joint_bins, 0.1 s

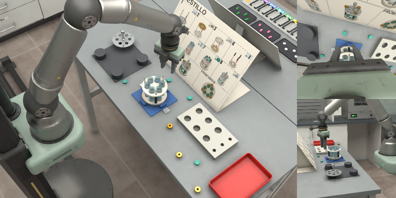R joints 19 25 12 104 -7 52 -21, 532 -81 965, 0 0 -100, 30 -95 0, 38. Torso joints 506. Base. Camera -67 -767 2004, 35 47 -81, 81 -59 0

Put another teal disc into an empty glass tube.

124 136 126 127 127 122 137 88 128 128 128 128
